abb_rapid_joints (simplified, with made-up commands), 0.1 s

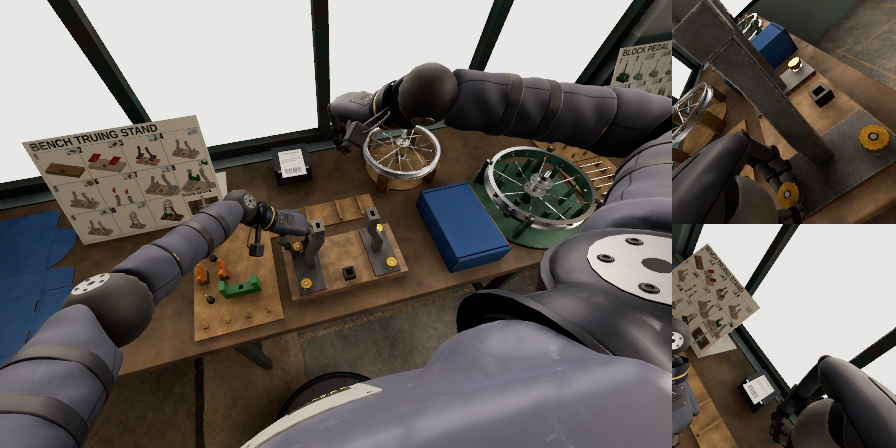R joints 62 73 -65 130 48 -58 50, 501 -240 376, 20 6 -98, 94 26 21, 0, tips 14 37 123, 18 48 125, 6 44 68, -10 41 60, -22 40 55. L joints 57 -6 -92 36 109 -49 -77, 509 -118 63, 0 0 -100, 21 98 0, 20, tips 18 -28 124, 24 -63 125, 5 -62 125, -9 -42 56, -22 -41 51. Torso joints 824. Base. Head -27 57. Camera 113 -32 772, 49 -25 -84, -45 -89 0
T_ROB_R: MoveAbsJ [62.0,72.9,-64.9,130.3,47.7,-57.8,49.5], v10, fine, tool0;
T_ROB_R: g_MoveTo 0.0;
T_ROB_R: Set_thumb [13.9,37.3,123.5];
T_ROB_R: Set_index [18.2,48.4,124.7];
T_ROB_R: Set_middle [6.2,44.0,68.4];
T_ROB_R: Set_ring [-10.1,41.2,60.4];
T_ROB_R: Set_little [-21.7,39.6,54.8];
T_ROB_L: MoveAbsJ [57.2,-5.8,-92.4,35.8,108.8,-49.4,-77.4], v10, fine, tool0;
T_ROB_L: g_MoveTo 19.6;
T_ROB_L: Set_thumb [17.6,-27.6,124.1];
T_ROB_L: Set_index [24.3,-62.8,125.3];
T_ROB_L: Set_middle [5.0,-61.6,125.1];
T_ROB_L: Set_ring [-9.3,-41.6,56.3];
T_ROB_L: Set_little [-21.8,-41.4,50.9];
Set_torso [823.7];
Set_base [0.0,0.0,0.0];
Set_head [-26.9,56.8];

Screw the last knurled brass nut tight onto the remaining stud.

T_ROB_R: MoveAbsJ [62.0,72.9,-64.9,130.3,47.6,-57.8,49.6], v10, fine, tool0;
T_ROB_R: g_MoveTo 0.3;
T_ROB_R: Set_thumb [14.1,41.3,122.3];
T_ROB_R: Set_index [18.0,50.6,124.8];
T_ROB_R: Set_middle [6.2,44.0,68.3];
T_ROB_R: Set_ring [-10.2,41.4,60.3];
T_ROB_R: Set_little [-21.3,39.6,54.7];
T_ROB_L: MoveAbsJ [57.3,-5.7,-92.5,36.1,108.8,-49.4,-77.3], v20, fine, tool0;
T_ROB_L: g_MoveTo 24.3;
T_ROB_L: Set_thumb [17.6,-24.6,124.1];
T_ROB_L: Set_index [24.3,-65.8,125.3];
T_ROB_L: Set_middle [5.0,-64.6,125.1];
T_ROB_L: Set_ring [-9.1,-41.6,56.3];
T_ROB_L: Set_little [-21.7,-40.6,51.8];
Set_head [-26.8,56.8];
